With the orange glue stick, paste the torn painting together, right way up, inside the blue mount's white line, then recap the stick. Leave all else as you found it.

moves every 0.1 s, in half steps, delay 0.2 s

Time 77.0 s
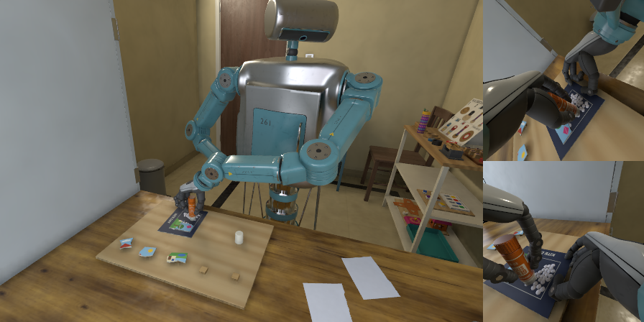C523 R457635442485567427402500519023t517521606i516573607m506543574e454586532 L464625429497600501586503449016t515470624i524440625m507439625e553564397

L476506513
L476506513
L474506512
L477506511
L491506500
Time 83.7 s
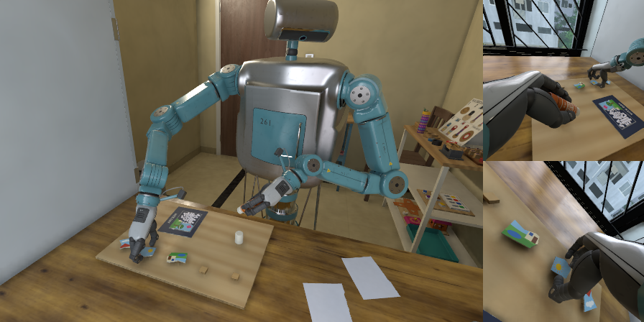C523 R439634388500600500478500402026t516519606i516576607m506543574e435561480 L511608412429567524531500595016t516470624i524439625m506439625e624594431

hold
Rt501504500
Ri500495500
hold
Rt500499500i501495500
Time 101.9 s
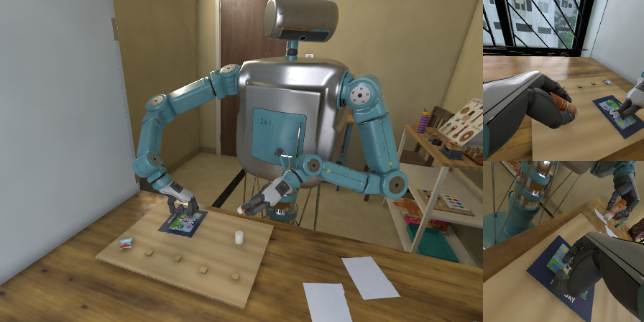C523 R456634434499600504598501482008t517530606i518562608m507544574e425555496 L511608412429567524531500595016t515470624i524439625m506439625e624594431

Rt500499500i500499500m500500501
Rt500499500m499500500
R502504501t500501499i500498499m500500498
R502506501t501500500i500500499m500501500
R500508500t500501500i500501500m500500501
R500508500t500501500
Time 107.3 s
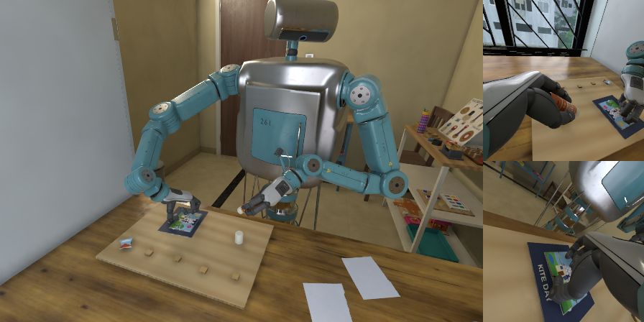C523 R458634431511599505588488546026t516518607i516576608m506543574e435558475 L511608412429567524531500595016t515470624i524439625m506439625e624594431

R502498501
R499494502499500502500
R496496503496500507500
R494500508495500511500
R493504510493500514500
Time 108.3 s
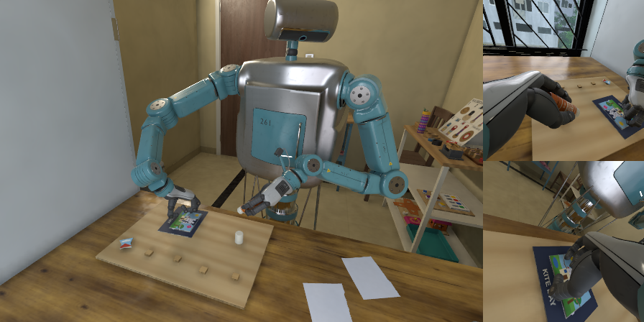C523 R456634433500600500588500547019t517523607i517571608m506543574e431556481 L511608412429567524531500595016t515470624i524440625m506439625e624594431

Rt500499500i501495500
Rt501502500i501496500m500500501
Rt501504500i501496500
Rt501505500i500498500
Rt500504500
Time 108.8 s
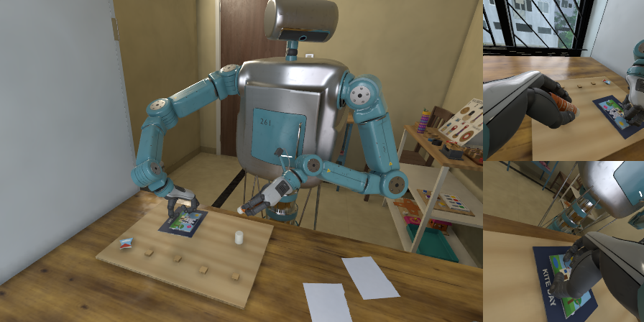C523 R456634433500600500588499547015t517525606i518566607m506544574e431556481 L511608412429567524531500595016t515470624i524440625m506439625e624594431

Rt500503500
Rt500499500i500499500
Rt500500499i500497499m500500498
Rt500499500i500499500m500500501
Rt500502499i500498499m500500499
R500504500t500502500i500501500m500500501
R500506500
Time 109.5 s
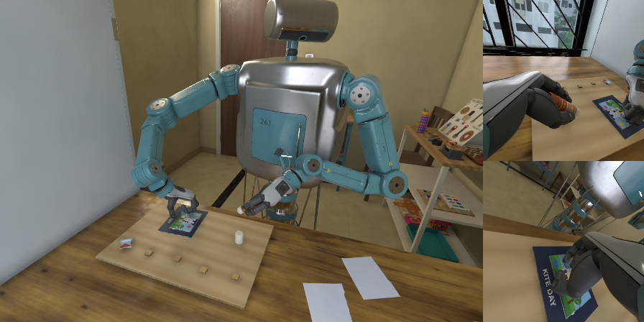C523 R456634433500600500588499547010t517528606i518563607m506543574e431556481 L511608412429567524531500595016t515470624i524440625m506439625e624594431

R500508500i500501501
R500508500
R500506500
R500506500499500502500
Rt500500501
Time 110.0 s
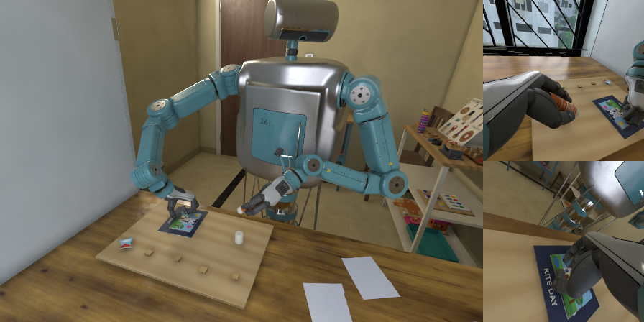C523 R456635433501600500588499547008t517530606i518563607m506543574e431556481 L511608412429567523531500595016t515470624i524440625m506439625e624594431

Ri499501501
hold
Ri499501502
hold
R498502499t500499501
R498498499
R500486500
R500474500i499501501
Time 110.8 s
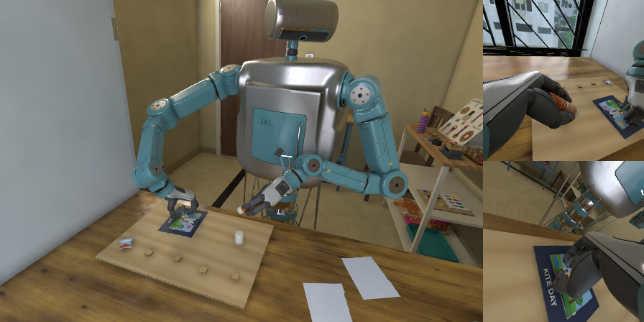C523 R456635433500600500588500547008t517530607i518563608m506543574e431556481 L511608412429567524531500595016t515470624i524440625m506439625e624594431

R500466500i500500499
R500468500t500500499
R500474500
hold
hold
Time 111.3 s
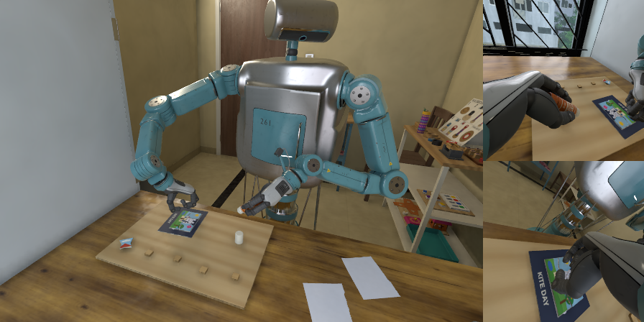C523 R456628433500600500588500547009t517530607i518564608m506543574e429554482 L511608412429567524531500595016t515470624i524440625m506439625e624594431

hold
R500500500503516499500t500497500i500503500 L490500502495506497500
R500500500507534499500t499492500i499508500e493496514 L482502505491514496500
R500500500510550498500t499491501i499509500 L477502506489518495500
R498500499513560497500 L477502506487520494500t504477492i497513495
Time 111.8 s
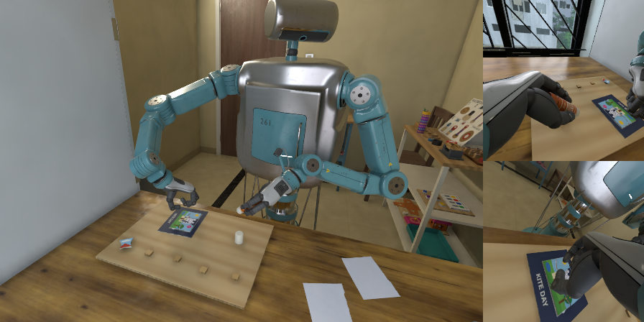C523 R456627433500600501592499540011t517528606i518565608m506543574e429553483 L510608412431568524534502594016t515470624i524440625m506439625e623594430

R500500500514566498500t500497500 L474502507486524493500
R498500499514568498500 L470504507486526493500
R500500500514568498500e487494540 L465504507484528492500
R497500501514568498500 L462502510482530491500
R497500501515570496500 L463502511481532489500
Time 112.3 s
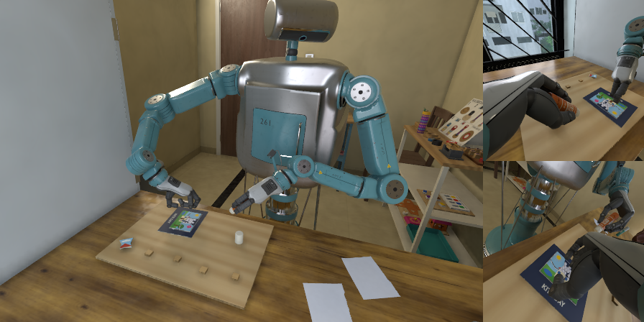C523 R456627434505599512599496484023t517521606i517573608m506543574e426553491 L503609414441575528553510584016t516470624i523440625m506439625e617594421

R499502502514570494500 L463504511483532489500
R498500504511570492500 L462504510482532491500
R497500505509568491500e490486553 L462504510482532491500
R497500505506568487500 L463502511482530491500
R497500505504570487500 L463504513482530491500e447474458
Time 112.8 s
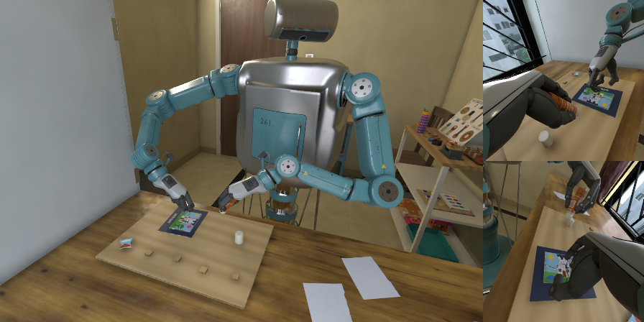C523 R456627434520597517570498429023t517521606i517573608m506543574e423551504 L493611417456585530576517563016t516470624i523440625m506439625e605591409

R496500507504570487500 L463504513480532490500e443472461
R498502508504568487500 L463504511483530489500e445472466
R499502506503558488500 L469502509487526491500
R500500504501548489500 L474502507487522494500
R500500504501542489500 L479502507489520495500
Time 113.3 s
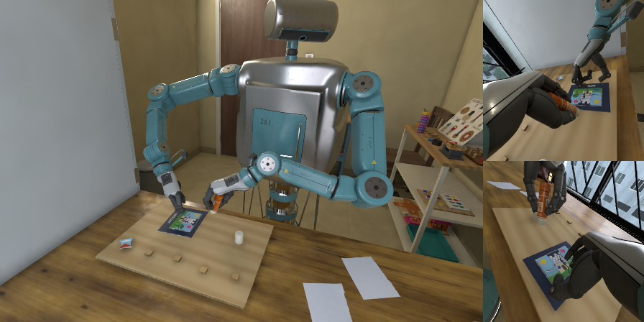C523 R456627436537593503516497401023t517521606i517573608m506543574e422547517 L484612420472593525591517537016t516470624i523440625m506439625e591585399

R502500505501540489500e509516536 L478502509489518495500
R504500506501542489500 L476502508489518495500t502476491i498513495m500510496
R501500507500544491500 L476502508487520494500
R499500506499546493500 L476502508487520494500
R498500508497552492500 L473504509487522494500
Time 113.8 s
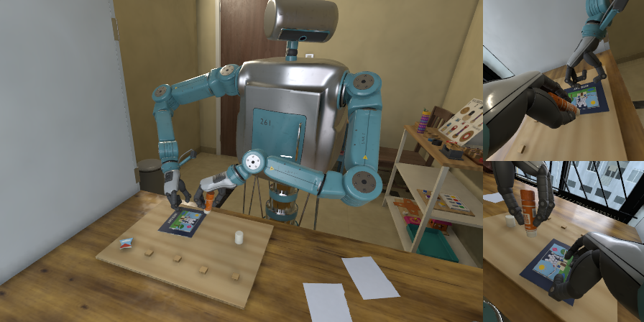C523 R457627436544589488478498403023t517521606i517573608m506543574e423548525 L478613422481596519597515519016t516470624i523440625m506439625e581580395

R500502509493556492500 L471504510486524493500
R502500510490562493500 L468504511484526492500
R504500511488568492500 L468506511484526492500
R504500511487570491500 L471510510487524491500
R505502512487570491500 L475512510488522492500
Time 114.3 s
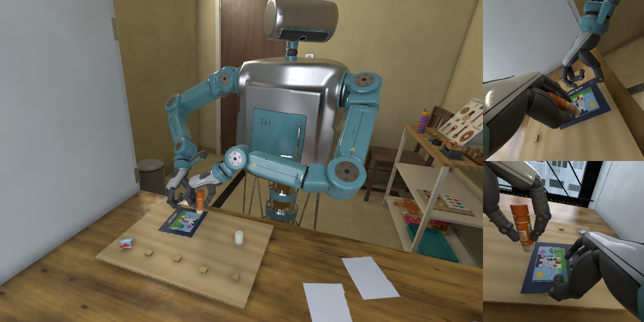C523 R457627438538585463434497425023t517521606i517573608m506543574e432560538 L471614424491599509599510495016t516470624i523439625m506439625e570573394

R505504512488570492500 L479514507489518495500
R508506511488566492500 L483514507490514497500
R508510506490556493500e586564498 L488516505493512496500
R507518504492544494500e571550491 L492516503496508498500
R505524503495528496500e552534490 L495516502498504499500t501477492
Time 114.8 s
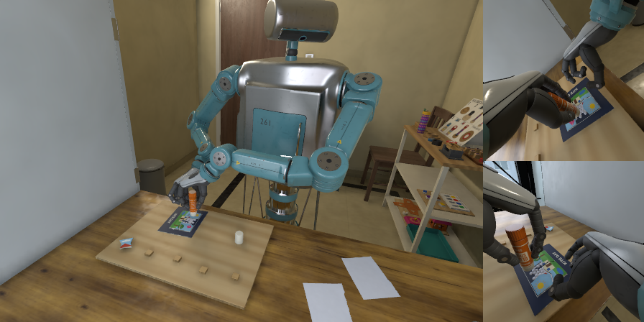C523 R458627440514577437403498477023t517521606i517573608m506543574e453579545 L466618426497600500597503478016t516470624i523439625m506439625e559569396

R504528502498516499500e532522494 L497516501
R502518501 L500510500
R501508498500502500500 L500504500
hold
R500500500
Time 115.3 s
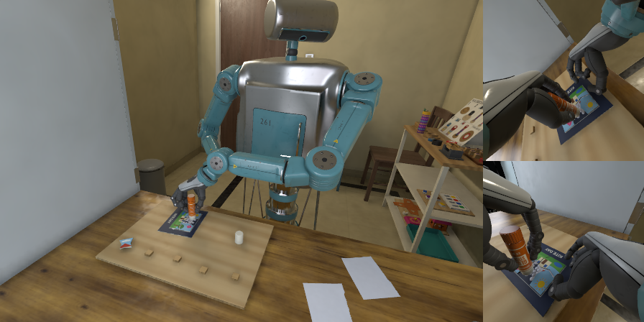C523 R458632440503574433400500496023t517521606i517573608m506543574e465587544 L465621426498600499597502475016t515470624i523440625m506439625e557569397

hold
R500502500 L500502500
R500508500 L500508500499500502500
R500514500 L500512500
R498516499 L502514501501500503500
R498514499 L502514501
R500510500 L501512498
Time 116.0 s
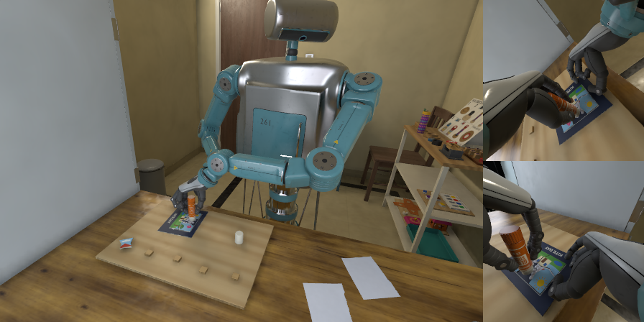C523 R458633440503574433400500496023t517521606i517573608m506543574e466587543 L465623426497600498597502475016t515470624i523440625m506439625e558570398

R502508501
L500506500
Rt499500500
hold
hold
L492506498
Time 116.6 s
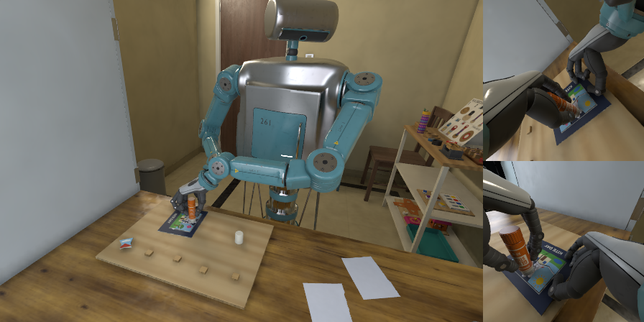C523 R457635440502574433400499496023t517521606i517573607m506543574e466588543 L465625427496600499597504475016t515470624i523440625m506439625e558571398

Rt498499501i499501501 L486506497
R500508500 L483504498e483488503
L483504498e482484500
L494506495e493490496
Ri499501501 L506506492
Rt498499501 L516504490
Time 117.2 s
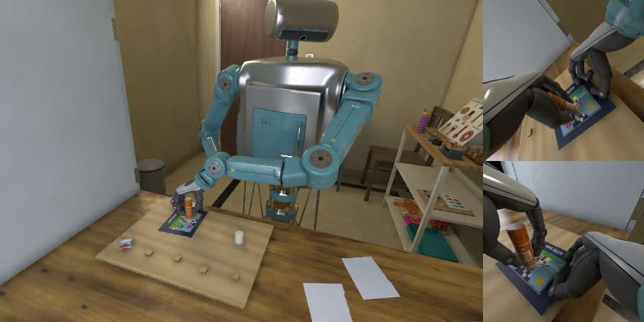C523 R457635440503574433400500496023t517521606i517573607m506543574e466588543 L462625426496600499597504475016t515470624i523440625m506439625e555568399

L516504490
R502508501 L512498493
Ri499501501 L506492496
Rt498499501 L501490498
hold
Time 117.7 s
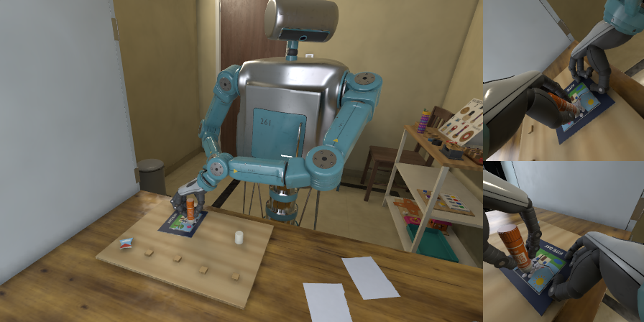C523 R457635440503574433400500496023t517520606i517573607m506543574e466588543 L464624425496600499597504475016t515470624i523440625m506439625e557568397

hold
hold
R502506501i499502501 L504488497502496501500
R500500500 L511478496505492503500
R499492497503498499500 L521474493511482505500
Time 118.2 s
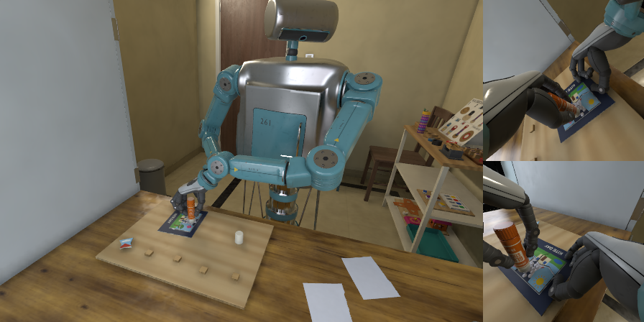C523 R457635440503574433400500496023t517520606i517573607m506543574e466588543 L465623425496600499597503475016t515470624i523440625m506439625e558568396

R496480494502494501500t497496501i498504501 L534476490516472508500
R487470485505484503500t499497500i499502500 L546478484523462511500
R477468475512474503500t501499499i500501499 L556482481529454514500
R466474461517460506500i500499499e413460468 L563486480531448515500
R459478451521448508500 L565488481532448516500
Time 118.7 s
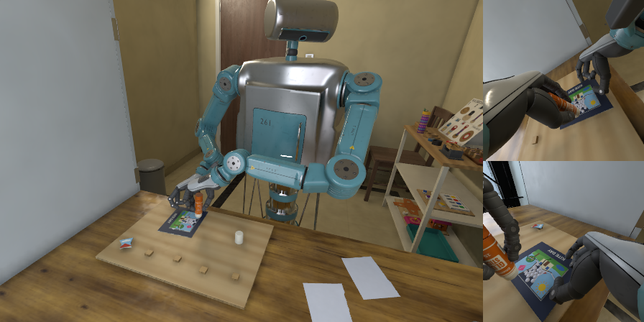C523 R456630438507577436401499488028t514517607i516577609m506543574e462586543 L472616422487599511599513500016t515470624i523440625m506439625e569572393

R453484446524442510500 L565490481532448516500
R451486440523438511500 L565490481532446516500t503477492i498512496m500511495
R449490440522436513500 L564490483532446516500
R451492440521438517500 L566490483532446516500
R454496440520438519500 L566490483532446516500
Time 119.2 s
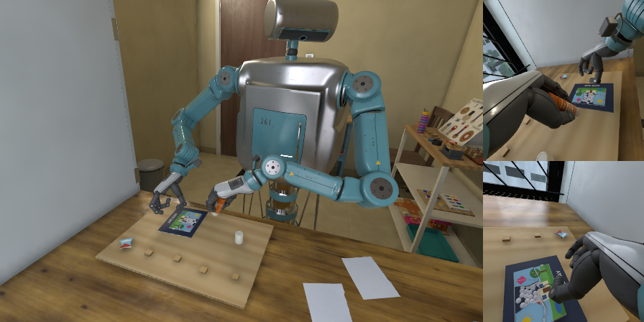C523 R445626425525588461419498442026t516518606i516576608m506543574e440574531 L489613418464589528584519550016t515470624i523440625m506439625e595585400

R456496440516436521500 L563492484532448516500e577522571
R454496440513436524500 L561492485531450515500e566516570
R456496440510436525500 L555492487527452513500e557512570
R458498441507438526500 L550494489523460511500e545508567
R459498442505438527500 L539494493520468510500e533506554
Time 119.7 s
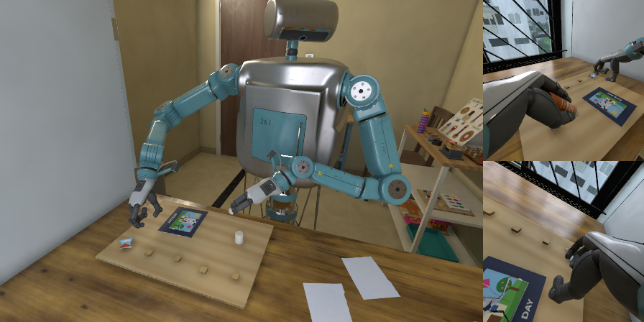C523 R433626410521597490463498407026t516518606i516576608m506543574e428563511 L505609414438574528549508587016t515470624i523440625m507439625e617592418

R465504449504444524500 L521496497513482506500
R471510459501454521500 L505498498504492502500
R478516472502468514500
R486516484502480510500
R493510492499490506500
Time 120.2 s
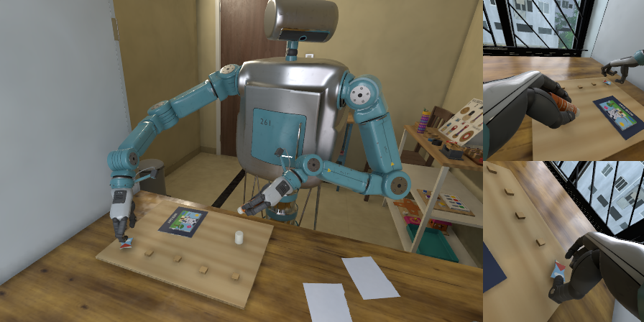C523 R423627398504600499510499401026t516518606i516576608m506543574e429559491 L511608412429567523531500595016t515470624i523440625m507439625e624594429

hold
R500502500500498500500
hold
hold
hold
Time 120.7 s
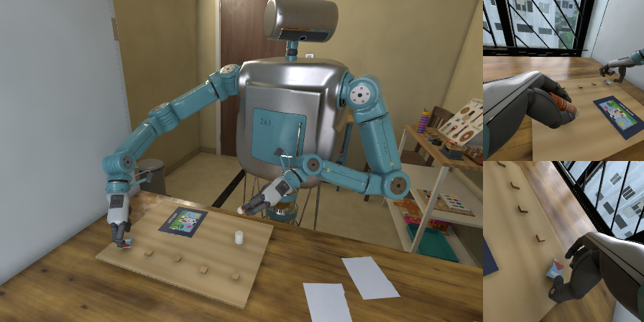C523 R421629396500600500517500402026t516518606i516576608m506543574e431560486 L511608412429567523531500595016t515470624i523440625m507439625e624594429

R498506499500502500500
R498512499500504500500
R498518499
R497518501
R499516502
R502514501
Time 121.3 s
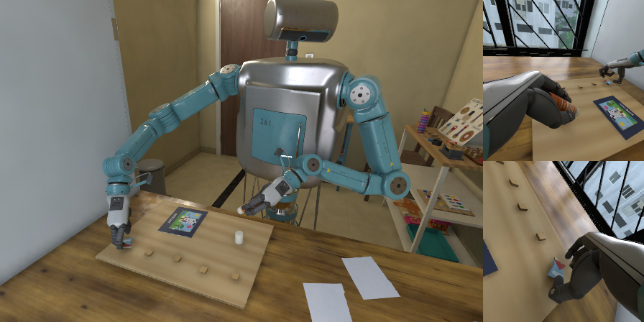C523 R421631396500600500516500401026t516518606i516576608m506543574e432561485 L511608412429567523531500595016t515470624i523440625m507439625e624594429

R500512500
R500508500
hold
hold
Rt501502500i501497500
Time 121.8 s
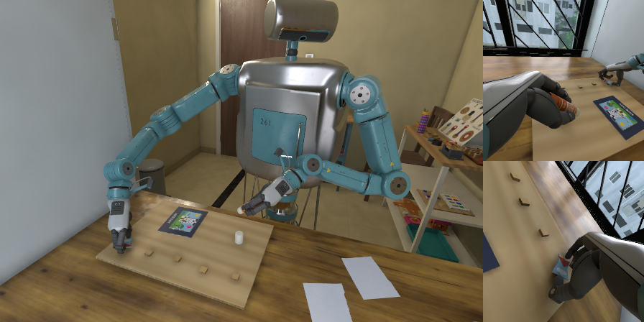C523 R421634396500600500516500401026t516518606i516576608m506543574e433563484 L511608412429567523531500595016t515470624i523440625m507439625e624594429

Rt501505500i501495500
Ri501495500
Ri500495500
Ri500495500
Rt500497500i500499500
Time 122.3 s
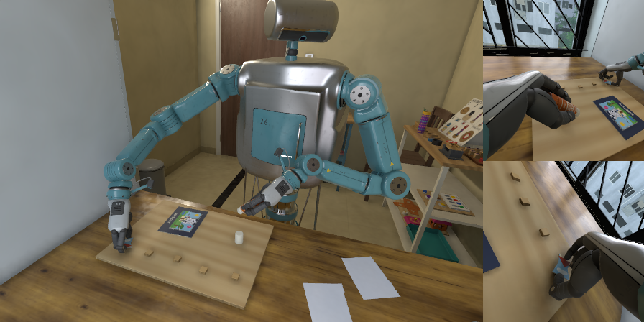C523 R421634396500600500516500401020t517522606i517571608m506543574e433563485 L511608412429567523531500595016t515470624i523440625m507439625e624594429

Rt499499499i500498499m500500498
Ri500499499m500500497
Rt500503499i500497499m500500497
Rm500500497
Rm500500497
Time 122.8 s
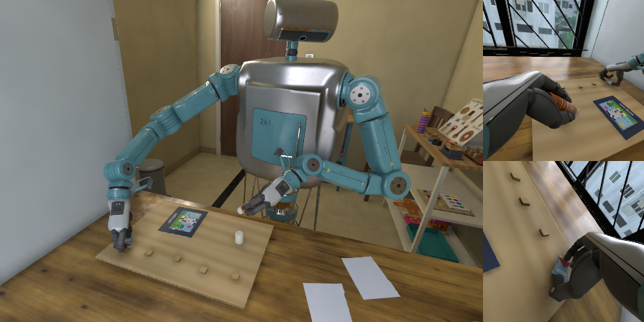C523 R421634396500600500516500401021t516521606i517569607m506543572e433563485 L511608412429567523531500595016t515470624i523440625m507439625e624594429

Rt500501500
hold
hold
R500496500500502500500
R502492501500504500500
R505488503500510500500
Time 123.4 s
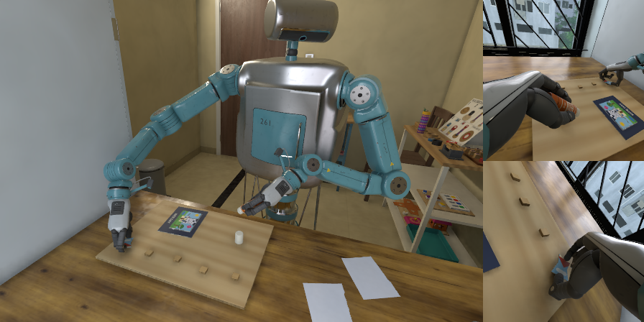C523 R421634396501600500516500401019t517522607i517569608m506543569e433563485 L511608412429567523531500595016t515470624i523440625m507439625e624594429

R513486509500518500500
R522486515502532501500
R531486522502544501500
R540488527500554500500
R543490530498564499500
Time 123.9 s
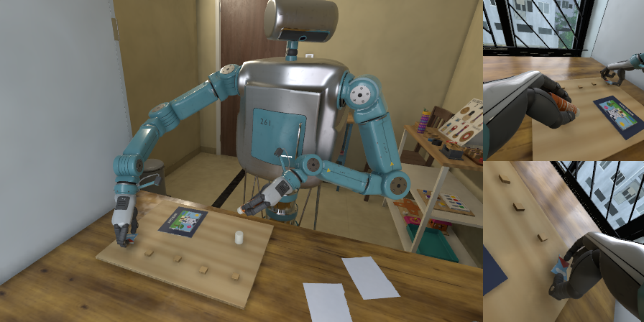C523 R425631399500600501493501400019t517522607i517569608m506543569e429560492 L511608412429567523531500595016t515470624i523440625m507439625e624594429

R543490530498568499500
R545490531500570500500t499502499i500497499
R546492529500570500500m500500499
R545496531500568500500
R545500531500568500500
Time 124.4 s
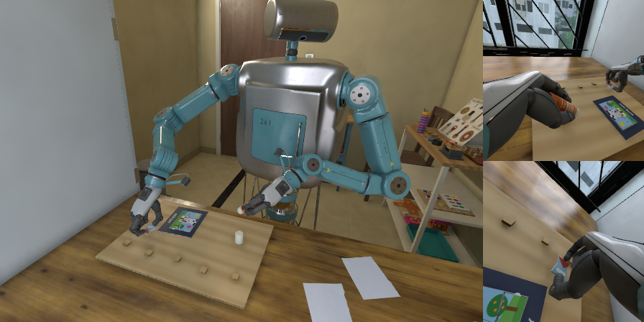C523 R436628407500600500444500417019t517522607i517569608m506543569e431567498 L511608412429567523531500595016t515470624i523440625m507439625e624594429

R545500531502568501500i501496499
R547502532502568501500
R547502532502568501500
R547502532502568501500
R547502527501566498500e546522460
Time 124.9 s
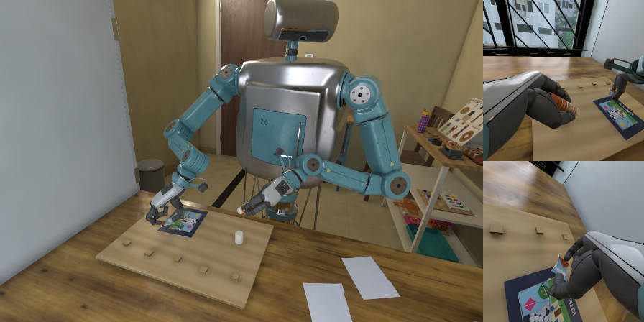C523 R448628415500600499406500465019t517522607i517569608m506543568e442578493 L511608412429567523531500595016t515470624i523440625m507439625e624594429

R542502523501554498500e494470444
R531500518503542499500e456426431
R517502520504538502500e457418432
R519504520503538499500e479436443
R523506520503540499500e494456453
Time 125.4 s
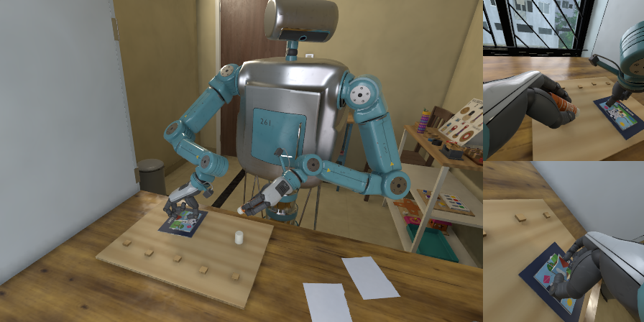C523 R458628421500600499401500514019t517522607i517569608m506543568e445576481 L511608412429567523531500595016t515470624i523440625m507439625e624594429

R524510519503538499500e504474464
R518516513501530498500e509490478 L500500500
R512520508501518498500e510500489
R505520504500508500500e509504495
R502516501
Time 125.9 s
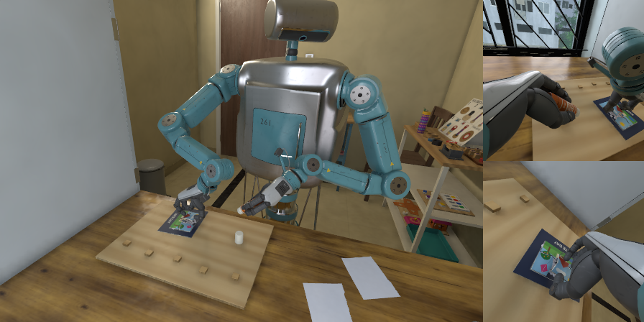C523 R463631426500600500410500543019t517522607i517569608m506543568e444566470 L511608412429567523531500595016t515470624i523440625m507439625e624594429

hold
hold
R500500500
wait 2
R500502500501492498500
R499504502501482498500
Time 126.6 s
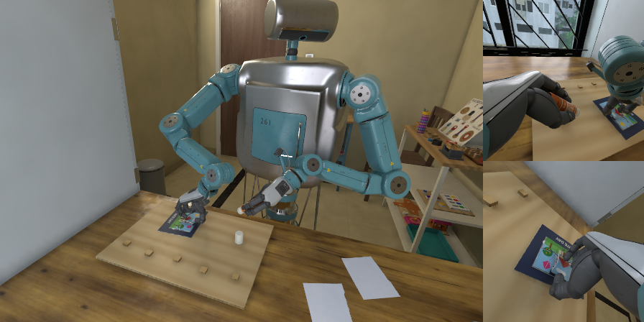C523 R464633426500600500411500545019t517522607i517569608m506543568e445567470 L511608412429567523531500595016t515470624i523440625m507439625e624593429

R499504502500484500500
R500504500
R503504499
hold
hold
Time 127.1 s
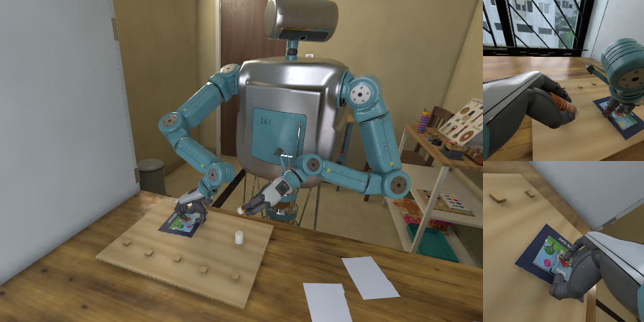C523 R464634426500600500407500536019t517522607i517569608m506543568e444566470 L511608412429567523531500595016t515470624i523440625m507439625e624593429

hold
Ri500498499
Rt500501500i500499500
Rt500499500i500501500
Rt500498500i500502500
Rt500497500i500503500
Rt500497500i500505500m500500503
Rt500499500
